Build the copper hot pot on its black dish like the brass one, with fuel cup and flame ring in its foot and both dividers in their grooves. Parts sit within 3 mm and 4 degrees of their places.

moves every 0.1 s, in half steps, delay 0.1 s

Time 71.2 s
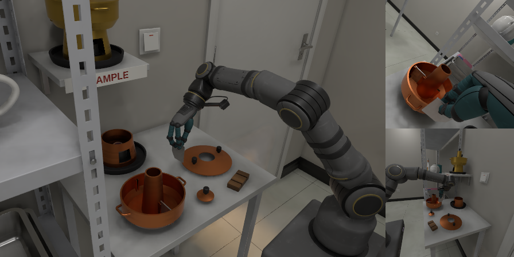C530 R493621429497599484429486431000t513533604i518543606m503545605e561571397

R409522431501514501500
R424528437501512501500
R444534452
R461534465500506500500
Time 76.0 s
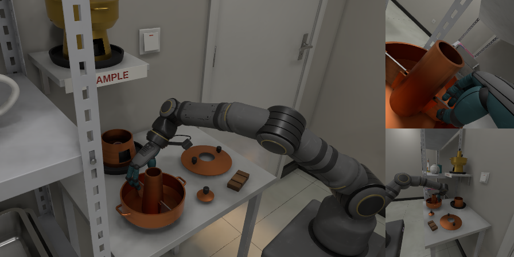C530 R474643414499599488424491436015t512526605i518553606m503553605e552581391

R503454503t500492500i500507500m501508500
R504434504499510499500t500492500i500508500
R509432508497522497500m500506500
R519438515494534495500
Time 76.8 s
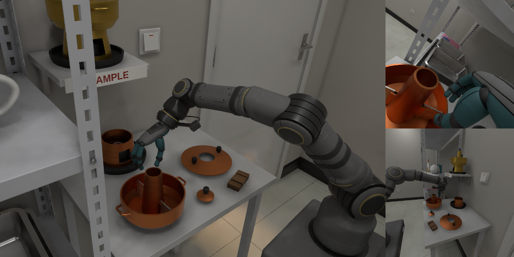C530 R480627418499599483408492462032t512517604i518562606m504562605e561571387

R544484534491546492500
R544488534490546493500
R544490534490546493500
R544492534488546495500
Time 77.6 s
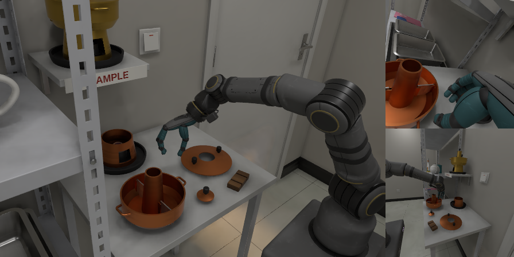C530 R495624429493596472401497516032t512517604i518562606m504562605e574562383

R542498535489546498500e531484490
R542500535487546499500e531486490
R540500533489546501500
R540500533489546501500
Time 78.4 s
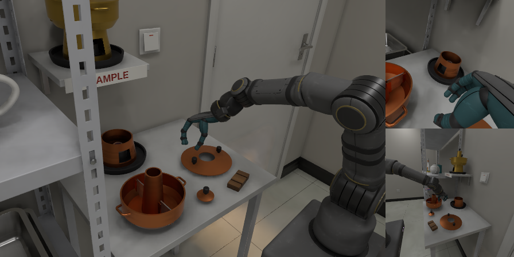C530 R508624440474591468425502566032t512517604i518562606m504562605e584558378

R537504533489544503500e494512465
R537504533490546505500e491512465
R539504535492546506500e493512466
R537504533490546508500e490514467
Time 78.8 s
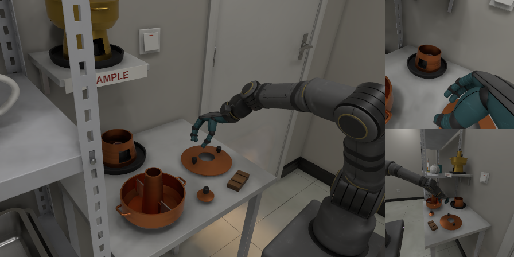C530 R514624445463588471445505584032t512517604i518562606m504562605e583560372

R537506533490546508500e488516468
R537506533492546509500
R537508533493546507500
R539508535495546509500
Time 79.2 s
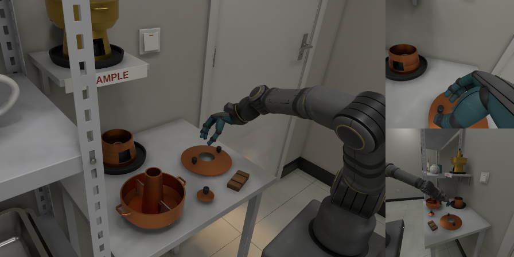C530 R520625451452585478470507595032t512517604i518562606m504562605e581563367

R539510535495546509500
R537508536493546510500
R536510535493546510500
R535512536496546510500
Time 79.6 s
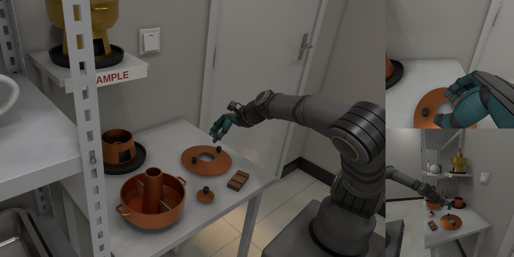C530 R526627457442581490496510599032t512517604i518562606m504562605e578566364

R535512536496546510500
R535514539498546511500
R535516539498546511500
R532520539499546510500
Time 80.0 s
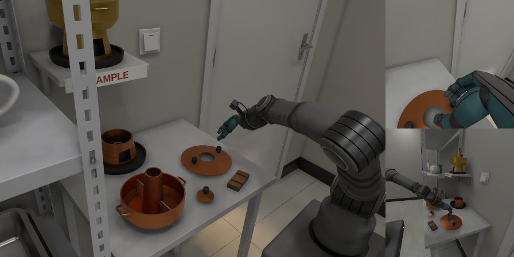C530 R532629464436577505522512597032t512517604i518562606m504562605e573570362

R532522539499546510500
R528528541501546511500
R522534538502546510500
R512542535502544510500
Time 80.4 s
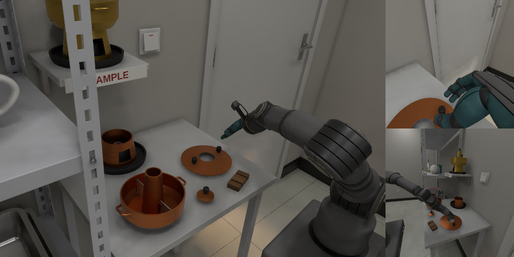C530 R537633471435572523547515587032t512517604i518562606m504562605e567575362

R503546527503540508500
R498536517502526507500
hold
hold
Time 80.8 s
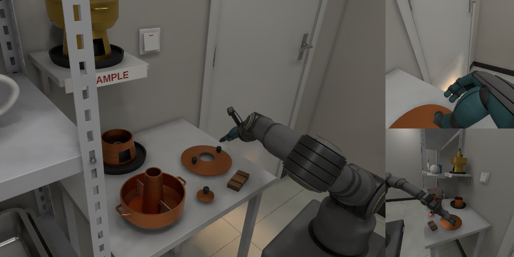C530 R537639475437569535561516578032t512517604i518562606m504562605e560582362

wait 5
R500502503
hold
hold
hold
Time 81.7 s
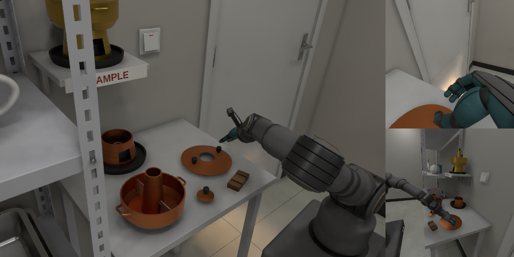C530 R537640475437569535561516578032t512517604i518562606m504562605e560582363

R497516503501502499500
R493532505
R488546508
R486550509
R488544508499500499500e481512521
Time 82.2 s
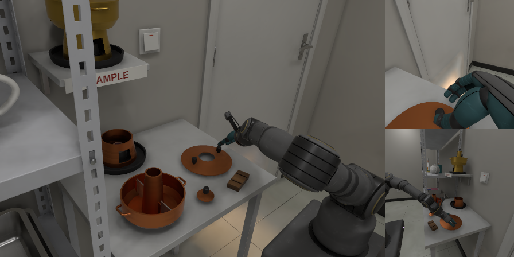C530 R535645476438570536562515577032t512517604i518562606m504562605e558582365

R490536508e482514514
R496522504e488512508
Re496504504
R499502501
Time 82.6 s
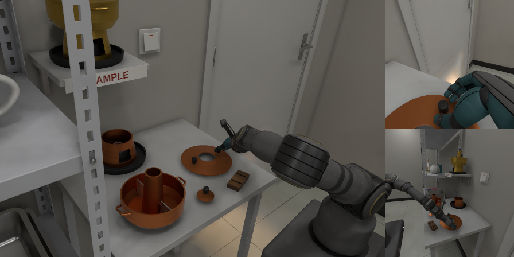C530 R534651477438570536562515577032t512517604i518562606m504562605e556584367

hold
hold
hold
R499498501
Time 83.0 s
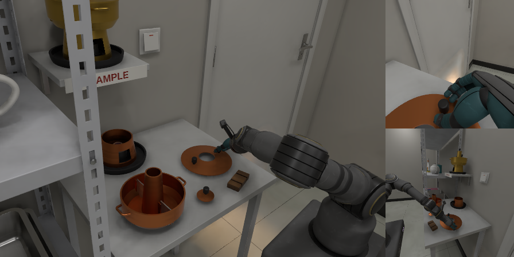C530 R534651477438570536562515577032t512517604i518562606m504562605e556584367

R499498501501500501500
hold
R500500503
hold
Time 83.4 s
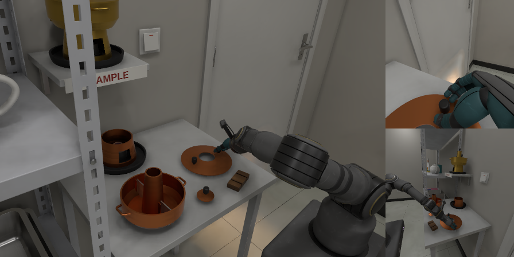C530 R533651477438570536562515577032t512517604i518562606m504562605e556584367

hold
Rt501504500i500496500m500497500
Rt501509500i500490500m500491500
Rt500505500i500494500m500495500
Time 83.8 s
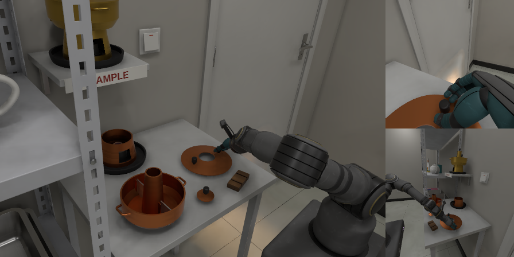C530 R533651477438570536562515577025t513521605i518558606m504558605e556584367

Rt501509498i500493498m500497499
Rt500501500i500496500m500498500
Rt500498500i500496500m500495500
Ri500501500
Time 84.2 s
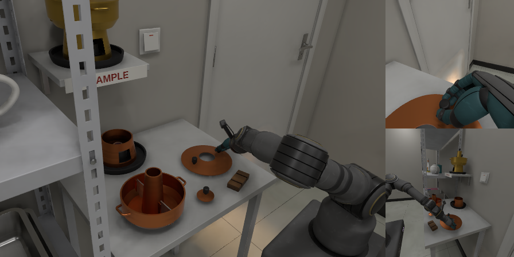C530 R533651477438570536562515577016t513524604i518552606m504554605e556584367

Rt500504499i500496498m500499499
Rt501517495i499489496m500497498
Rt502522492i499486495m500495497
R501496501t502520493m500494497
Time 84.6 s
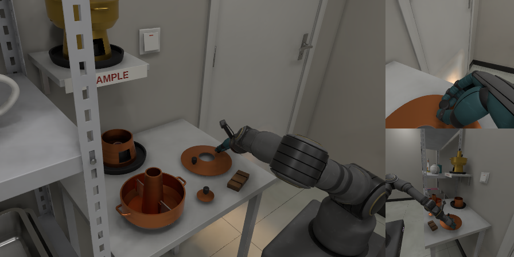C530 R533651477438570536562515577012t512526604i517550605m503552604e556584367

R501482501
R500464500
R497444497499494501500
R493428493499486501500t504520493i500487495
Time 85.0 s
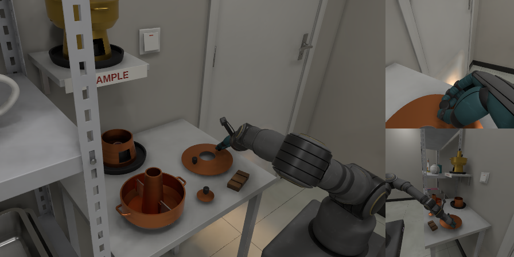C530 R533646477438570536561515578012t511526604i517549604m503552604e557583366

R482418484497474503500t505523491i499486494m501493498
R472414472497464503500t507526489i499485493m501492497
R461414462496458502500t508528488i499484493m500491497
R455418457496454502500t509527488e553458489
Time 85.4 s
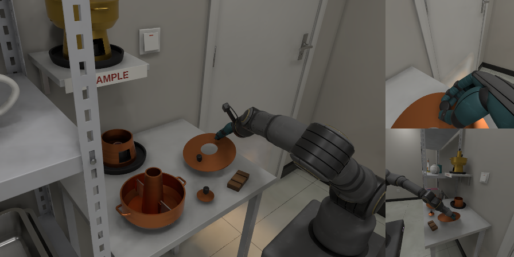C530 R529632472432569523546517587010t509527604i521546604m504553605e566574364

R451424453495454503500i496487494m500490496
R449432452495454503500t509523490i493492496m500492497
R448438450495452503500t509521491i494492496
R446442449495452503500t511519492i497492496m501492497
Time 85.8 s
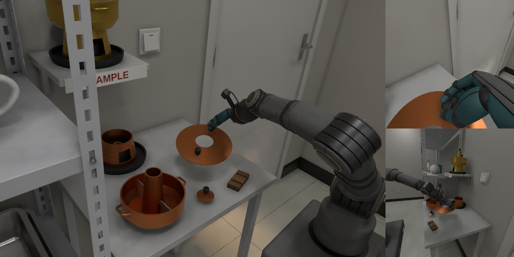C530 R520620463428569501521520596009t508528603i518546604m502555605e574569363

R445448451495452503500t512518493
R443452449495454503500t508517493i499492497m501488496
R440460447494452500500t500513495i500492497m500495499
R439464445494452500500t499512495m500498500
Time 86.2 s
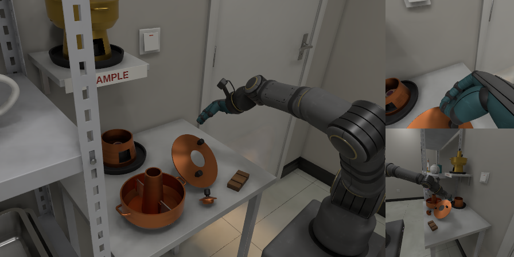C530 R510611453430568479493522597000t515537601i517544603m503544602e579564366

R436470443494452500500t498494503i501503501m500505503
R437474441494452500500t499491504i500505502m500505503
R436480440494454500500
R455486457497468500500i500503501
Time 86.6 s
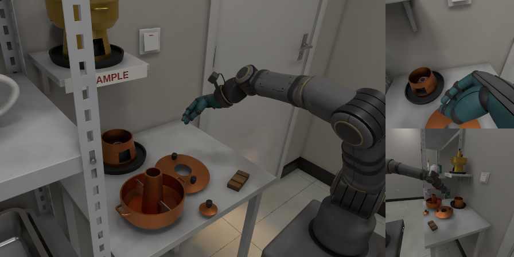C530 R499607442439568459466525591005t513531604i518548605m503549605e581561373

R476494479
hold
hold
R501502525500496500500i500501500m500501500
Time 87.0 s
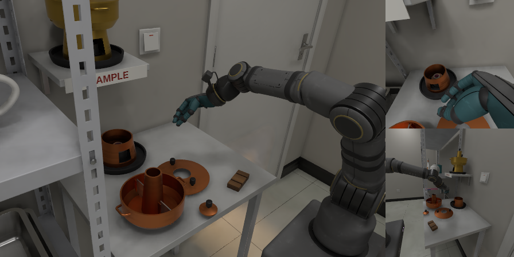C530 R496606439442567454460525588008t513529605i518549605m503549605e581560374

R503510551503490500500t500494500i500506500m500506500
R504532576504482501500t500488500i500512500m500512500
R505556585507476504500e453512582
R504582582507470504500e435530581
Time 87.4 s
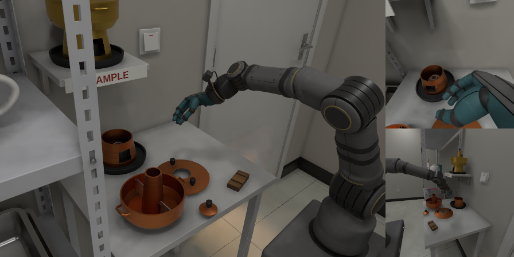C530 R497611449446568450452523584026t513520605i518559605m503559605e577560385

R504602571509468505500e425546578
R502612555509468505500
R499612540507470507500
R497598521504476504500
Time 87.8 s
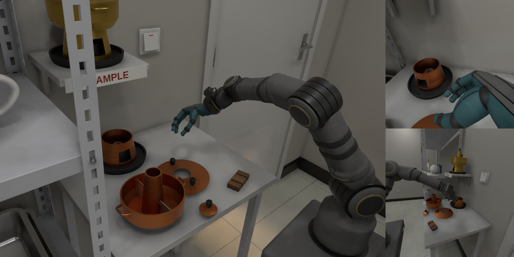C530 R497629459455569444436518575031t513517605i518561605m503561605e565568398

R493578507503482503500
R494548500
hold
R500506500501500501500
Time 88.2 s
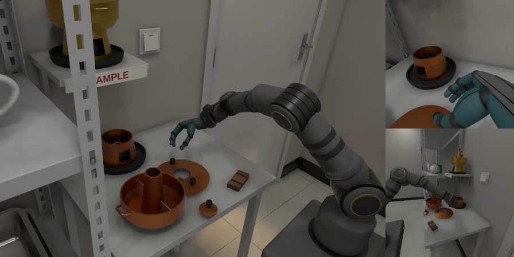C530 R496639459458570442430516569032t513517605i518561605m503561605e561573402

hold
hold
hold
R497514495
R494532489
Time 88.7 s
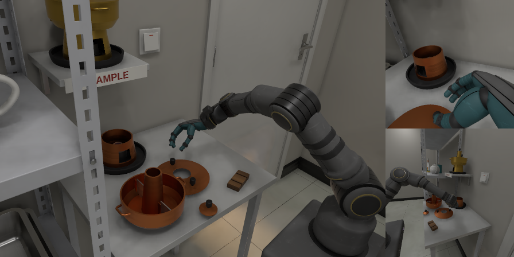C530 R496639459458570442430516570032t513517605i518561605m503561605e561573402

R489546485e480518495
R489552485
R491546486
R494538489
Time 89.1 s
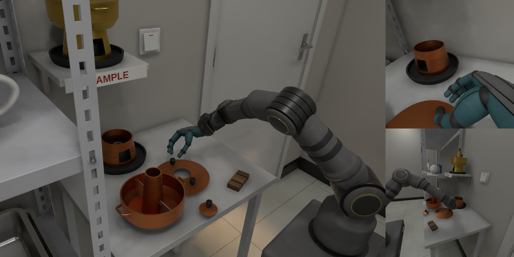C530 R494647457458570442430516570032t513517605i518561605m503561605e558576402

R495522493
hold
hold
hold
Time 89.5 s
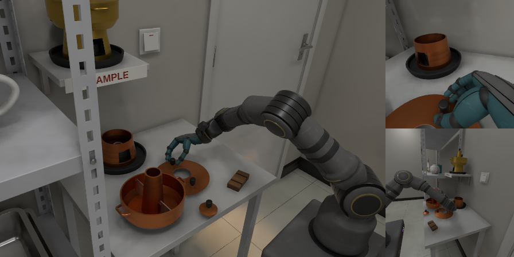C530 R493651455458570442430516570032t513517605i518561605m503561605e557577402

Rt500504500i500497500m500498500
Rt500510500i500491500m500492500
Rt500507500i500491500m500491501
Rt501509498i500495499m500498500
Rt500502500i500498500m500499500
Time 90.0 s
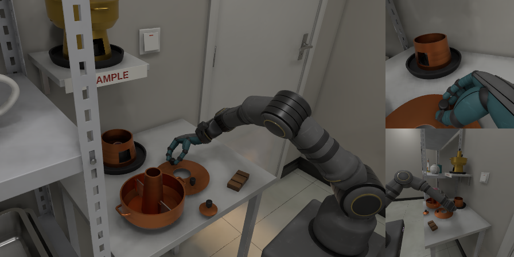C530 R493651455458570442430516570017t513524605i518553605m503554606e557577402

Rt500500499i500498500m500497500
Rt501510497i499491498m500494499
Rt502522491i499485494m500491496
R501498501t503529487i499482492m501490495
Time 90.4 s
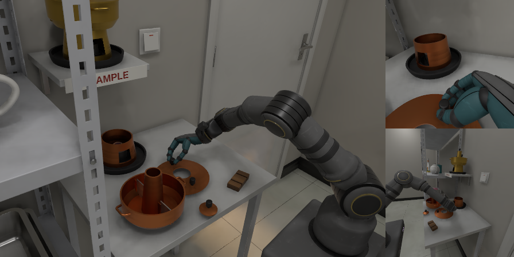C530 R493651455458570442430516570012t513527604i517551605m503552605e557577402

R501488501
R502476504
R503464508m500490496
R506460514
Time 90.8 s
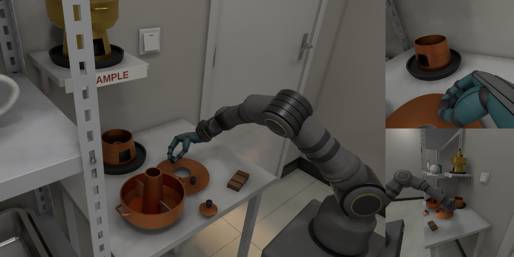C530 R493648456458570442430516570011t511527604i518550605m504552605e558576402

R511460521t505526488i499484493m500490496
R514466529t506525489i499486494
R516472530t507524490i499487495m501491497
R514480529499500499500t508523490i499488495
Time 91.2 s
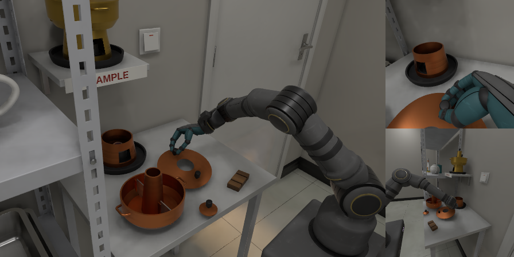C530 R495642460458570442430515570011t510527604i517549604m503553605e559574403

R510486519t507522491m500492497
Ri500489496
Rt507521492
hold
